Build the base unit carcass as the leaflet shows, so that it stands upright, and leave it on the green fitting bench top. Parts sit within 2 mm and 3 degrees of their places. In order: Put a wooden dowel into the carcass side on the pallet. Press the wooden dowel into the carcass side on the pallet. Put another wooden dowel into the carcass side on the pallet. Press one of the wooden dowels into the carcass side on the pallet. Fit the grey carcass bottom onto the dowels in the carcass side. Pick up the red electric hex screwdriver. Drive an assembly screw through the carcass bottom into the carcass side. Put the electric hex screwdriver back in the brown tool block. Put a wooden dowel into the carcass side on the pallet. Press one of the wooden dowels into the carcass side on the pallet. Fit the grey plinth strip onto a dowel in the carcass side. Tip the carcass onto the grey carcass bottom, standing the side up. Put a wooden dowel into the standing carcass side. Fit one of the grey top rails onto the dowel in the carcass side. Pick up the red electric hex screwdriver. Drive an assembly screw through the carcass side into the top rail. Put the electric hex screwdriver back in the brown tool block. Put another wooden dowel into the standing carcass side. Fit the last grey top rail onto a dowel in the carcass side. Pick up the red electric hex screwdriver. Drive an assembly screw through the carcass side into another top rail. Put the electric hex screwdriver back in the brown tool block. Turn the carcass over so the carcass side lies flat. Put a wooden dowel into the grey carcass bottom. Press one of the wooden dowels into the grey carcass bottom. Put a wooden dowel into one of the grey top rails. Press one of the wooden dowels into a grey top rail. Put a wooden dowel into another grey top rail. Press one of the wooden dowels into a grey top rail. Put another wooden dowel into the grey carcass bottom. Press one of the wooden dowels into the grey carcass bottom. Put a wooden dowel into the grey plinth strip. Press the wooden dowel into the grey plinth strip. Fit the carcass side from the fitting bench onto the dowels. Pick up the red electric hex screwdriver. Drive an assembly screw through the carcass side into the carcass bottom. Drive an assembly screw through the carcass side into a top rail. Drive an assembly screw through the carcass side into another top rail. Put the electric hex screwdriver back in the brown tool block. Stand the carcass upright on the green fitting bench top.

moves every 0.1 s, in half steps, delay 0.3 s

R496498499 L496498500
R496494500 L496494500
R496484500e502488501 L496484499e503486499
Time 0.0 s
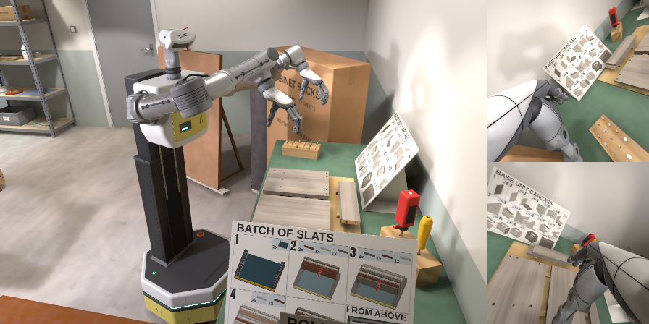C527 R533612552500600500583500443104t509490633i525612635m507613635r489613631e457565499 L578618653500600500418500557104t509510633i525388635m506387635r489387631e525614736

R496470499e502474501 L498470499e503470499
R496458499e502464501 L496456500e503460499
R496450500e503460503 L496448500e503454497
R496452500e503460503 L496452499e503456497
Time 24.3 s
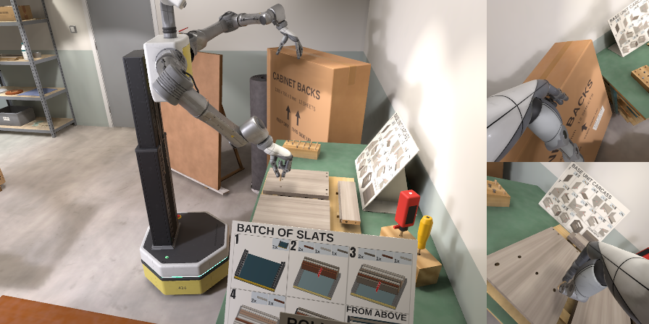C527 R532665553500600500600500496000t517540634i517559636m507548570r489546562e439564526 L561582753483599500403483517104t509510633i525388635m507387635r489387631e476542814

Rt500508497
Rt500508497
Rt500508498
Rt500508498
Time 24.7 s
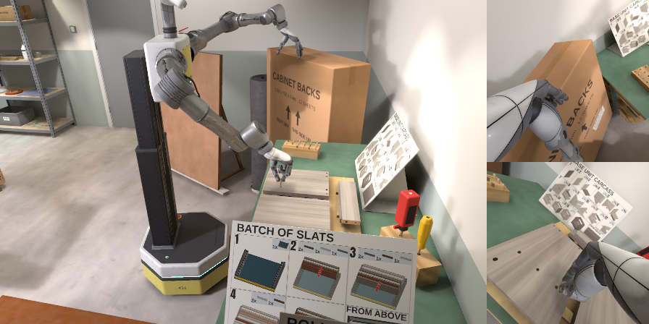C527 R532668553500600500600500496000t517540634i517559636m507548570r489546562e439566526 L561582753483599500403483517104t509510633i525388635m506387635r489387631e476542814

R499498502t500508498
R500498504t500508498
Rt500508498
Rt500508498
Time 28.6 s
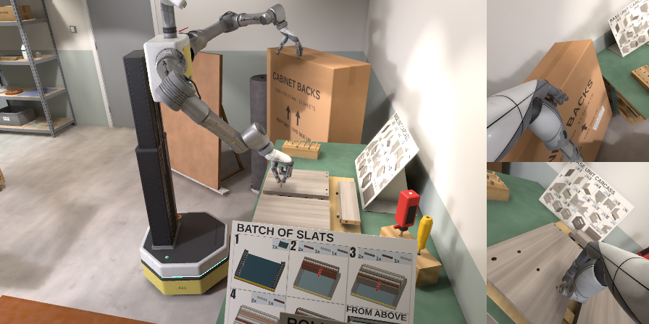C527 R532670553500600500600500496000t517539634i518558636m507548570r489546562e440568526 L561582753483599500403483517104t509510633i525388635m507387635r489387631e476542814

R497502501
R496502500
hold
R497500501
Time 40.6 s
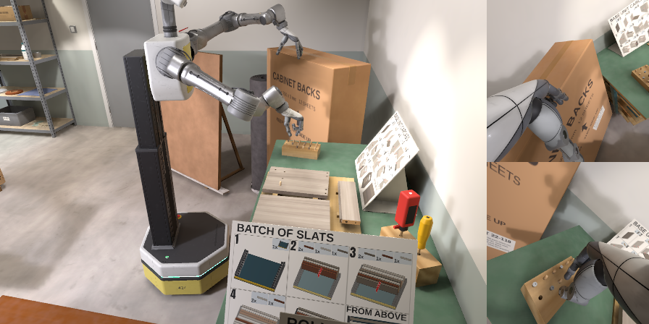C527 R558661655499600500600501510006t516535634i517567635m507547580r489544571e497595571 L561582753483599500403483517104t509510633i525388635m507387635r489387631e476541814

R498520499
hold
hold
hold
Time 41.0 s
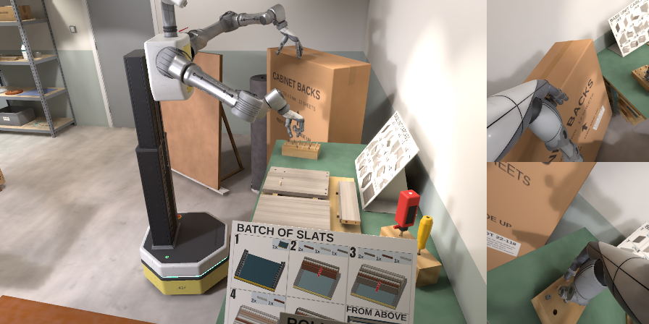C527 R560666660500600500599500510006t516535634i517567635m507547580r489544571e498600576 L561582753483599500403483517104t509510633i525388635m507387635r489387631e475541814

hold
hold
R496498494
hold
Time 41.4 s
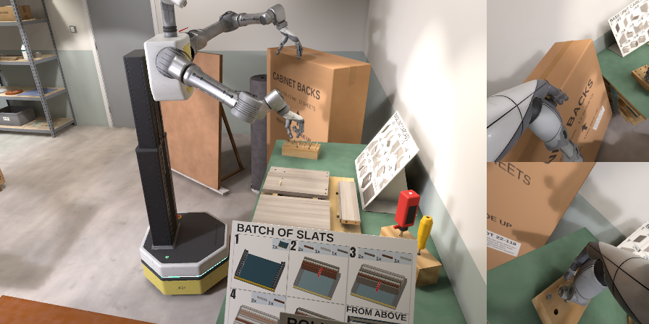C527 R560667660500600500599500511006t516535634i517567635m507547580r489544571e498600576 L561582753483598500403483517104t509510633i525388635m507387635r489387631e475541814

hold
hold
R498512499
R498522499
R496522499
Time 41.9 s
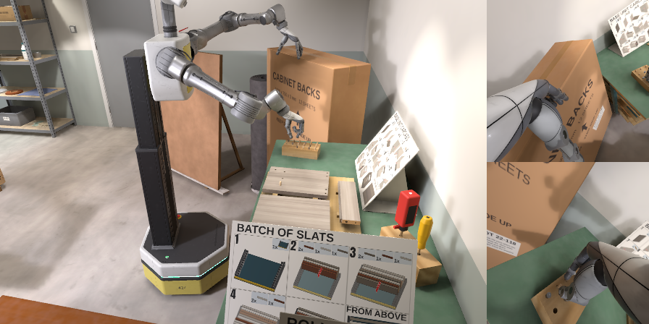C527 R560667659500600500599500510006t516535634i517567635m507547580r489544571e498600575 L561582753483599500403483517104t509510633i525388635m507387635r489387631e475541814

R497518497
R497512497
hold
R498500499
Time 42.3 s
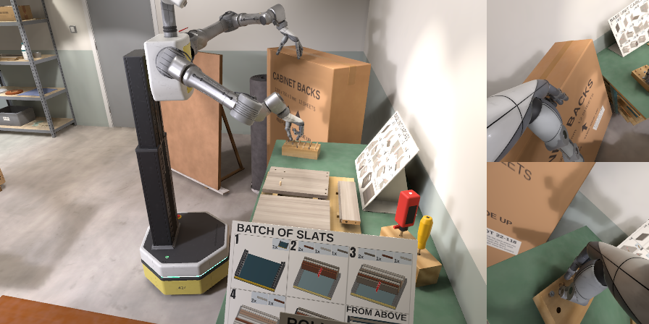C527 R560671659500600500599500511006t516535634i517567635m507547580r489544571e497603576 L561582753483598500403483517104t509510633i525388635m507387635r489387631e476541814

hold
Rt500501500i500499500
Rt501504500i500496500
hold
Rt501505500i501496500
Rt501504500i501495500
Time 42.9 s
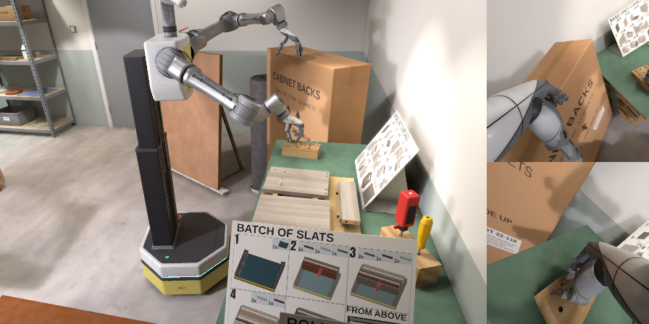C527 R560672659500600500599500510006t516535634i517566635m507547580r489544571e497603576 L561582753483599500403483517104t509510633i525388635m507387635r489387631e476541814

Rt501504500i501495500
Rt501504500i501495500
Rt500502499i500496499
Rt501506498i501492497m500500497r500500498
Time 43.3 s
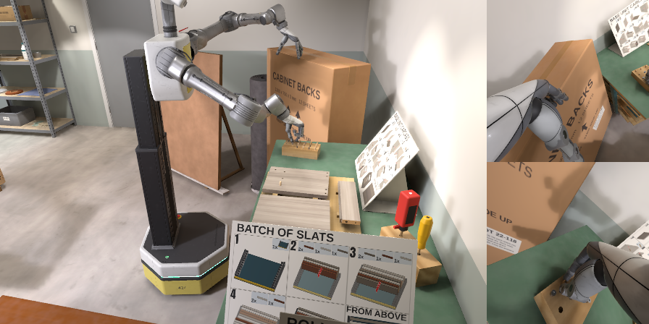C527 R560672659500600500599500510000t517540634i517563636m507547580r489544571e497603576 L561582753483598500403483517104t509510633i525388635m507387635r489387631e476541814

Rt501507497r500500497
Rt501509497i502492497m500500496r500500497
Rt500508498i501492498m500500497r500500497
Rt500508498m500500497r500500497
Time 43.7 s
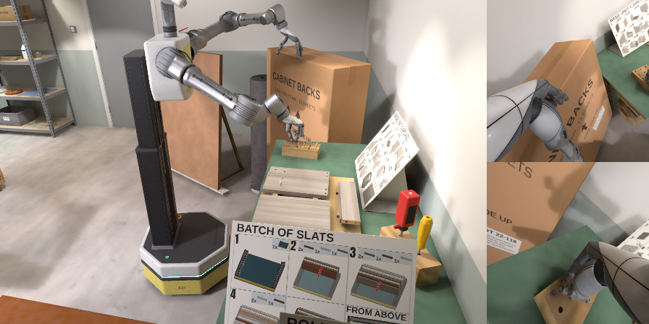C527 R560672659500600500599500510000t517541634i517561636m507547579r489544570e497603576 L561582753483599500403483517104t509510633i525388635m507387635r489387631e476541814

Rt501508498m500500497r500500497
hold
Rt500508498m500500497r500501497
hold
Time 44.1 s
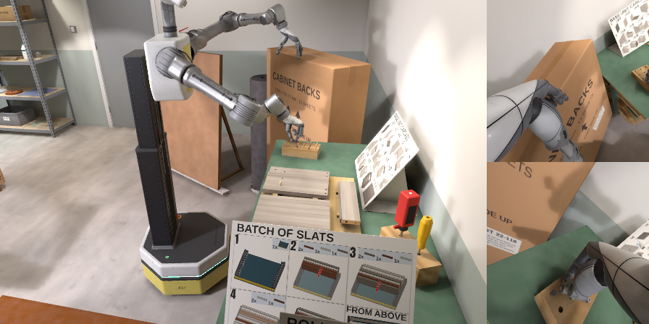C527 R560672659500600500599500511000t517541634i517561636m507547575r489544566e497603576 L561582753483599500403483517104t509510633i525388635m507387635r489387631e476541814

Rt500508497m500500497
Rt500508497m500501498r500501499
hold
hold
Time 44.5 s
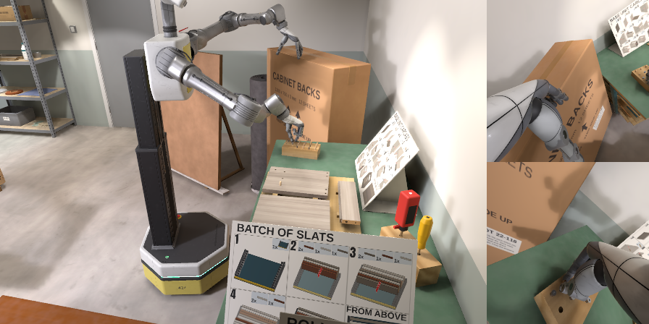C527 R560672659500600500599500511000t517541635i517560636m507547572r489545563e497603576 L561582753483599500403483517104t509510633i525388635m507387635r489387631e476541814

hold
hold
hold
hold
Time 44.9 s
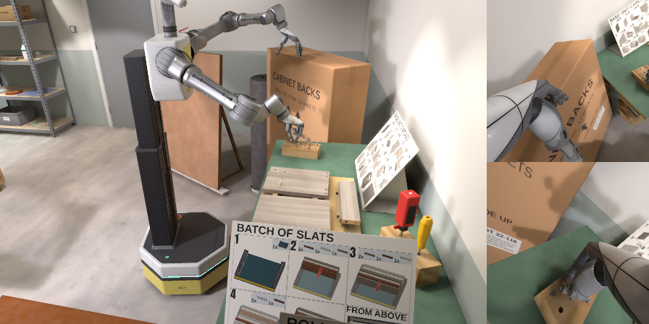C527 R560672659500600500599500511000t517541634i517560636m507548570r489545562e497603576 L561582753483599500403483517104t509510633i525388635m507387635r489387631e476541814

hold
hold
hold
hold
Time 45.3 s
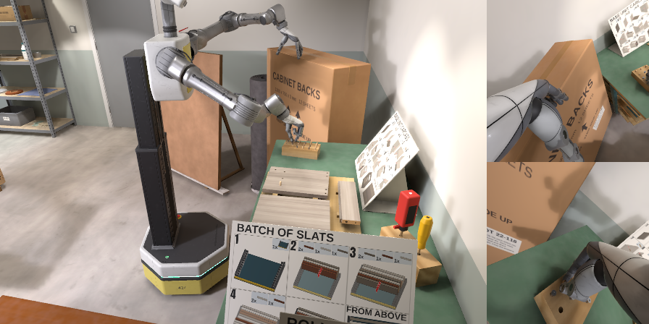C527 R560672659500600500599500511000t517541634i517560636m507548570r489545562e497603576 L561582753483599500403483517104t509510633i525388635m507387635r489387631e476541814

hold
Rt500508498
hold
hold
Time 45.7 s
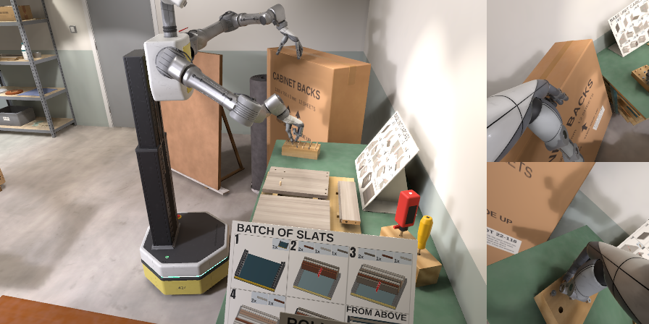C527 R560672659500600500599500511000t517541634i517560636m507548570r489545562e497603576 L561582753483599500403483517104t509510633i525388635m506387635r489387631e476541814

hold
Rt500508497
Rt500508497
Rt500508497
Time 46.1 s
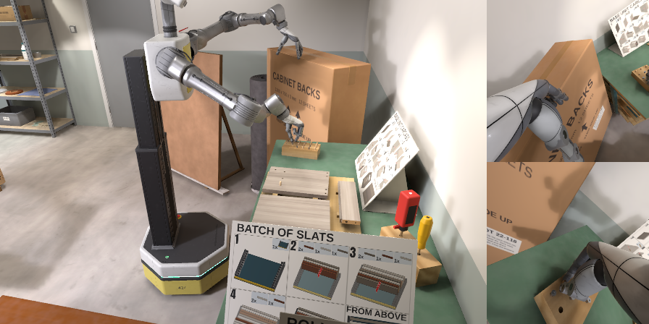C527 R560672659500600500599500511000t517541635i517560636m507548570r489545562e497603576 L561582753483599500403483517104t509510633i525388635m507387635r489387631e476541814

Rt500508498
Rt500508498
Rt500508498
Rt500508497
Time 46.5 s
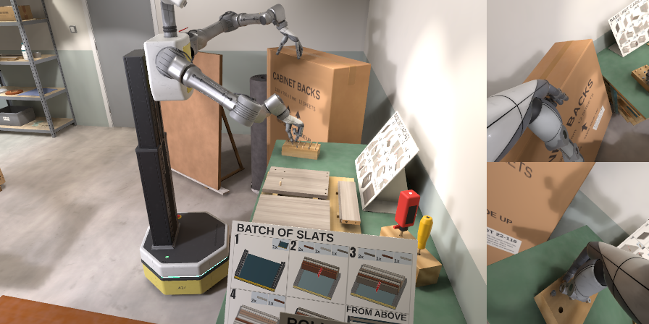C527 R560672659500600500599500511000t517541634i517560636m507548570r489545562e497603576 L561582753483599500403483517104t509510633i525388635m507387635r489387631e476541814

Rt500508497
Rt500508497
Rt500508498
Rt500508498
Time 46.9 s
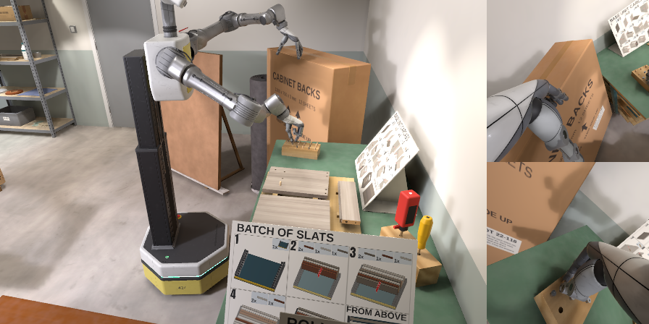C527 R560672659500600500599500511000t517541634i517560636m507548570r489545562e497603576 L561582753483599500403483517104t509510633i525388635m507387635r489387631e476541814

R496492499t500508498e506490502
R496476499t500508498e509480499
R500458496t500507498i501494498
R498448493t500505498i501496498m500500501r500500501
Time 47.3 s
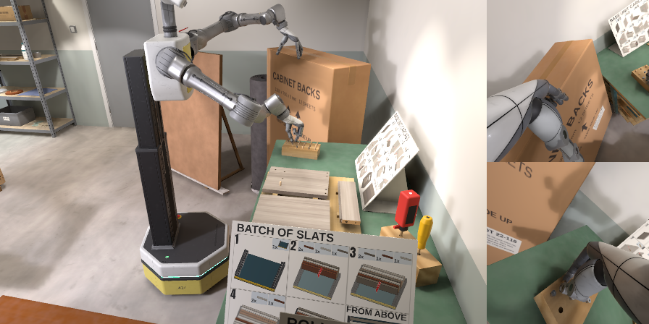C527 R559672659500600500599500510000t517541634i517560636m507548570r489545562e497602576 L561582753483599500403483517104t509510633i525388635m507387635r489387631e476541814

R496456471t500505498m500499502r500500502
R494474433500498500500t500505498m500499502
R492488405t500505499m500499502r500499502e464468428
R491494391500496500500e456464425
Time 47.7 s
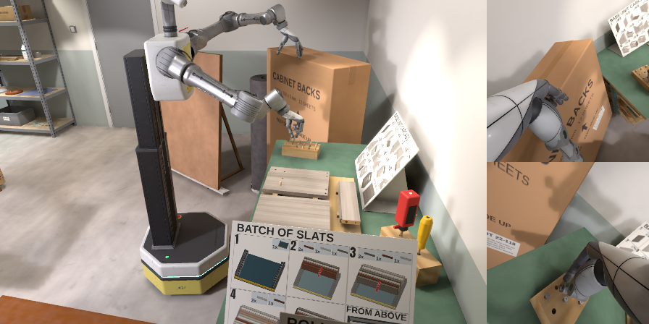C527 R559663658500600500599500511000t517541634i517561636m507548571r489545562e497597572 L561582753483598500403483517104t509510633i525388635m507387635r489387631e475541814

R490494393e452468430
R491494400500496500500t500505499e453468439
R493496418t500505499
R495496442t500505499
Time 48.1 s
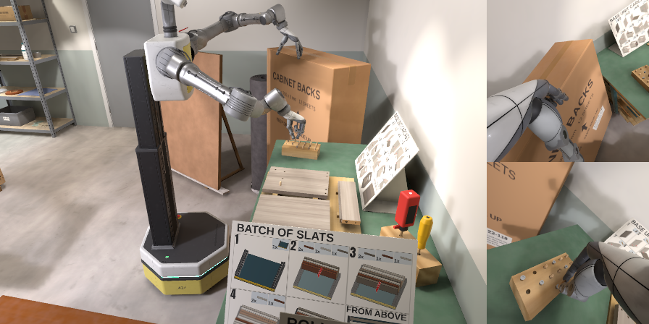C527 R558661637501600500599499513000t517541635i518561635m507547573r489544565e487590556 L561582753483599500403483517104t509510633i525388635m506387635r489387631e475541814

R496498466t500505498
R497500486499500502500t500505498
Rt500505498
hold
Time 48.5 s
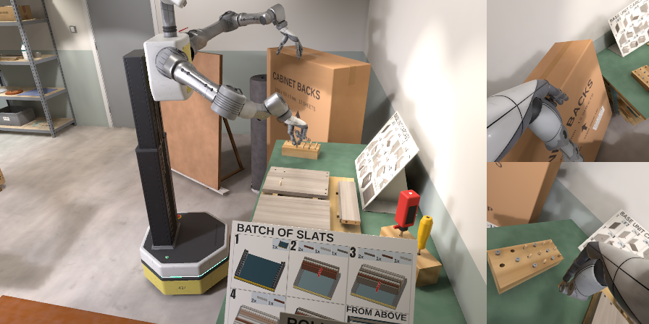C527 R557660621501600500599499514000t517541635i518561635m507547573r489544565e480585548 L561582753483599500403483517104t509510633i525388635m506387635r489387631e476541814

hold
hold
hold
R497498501
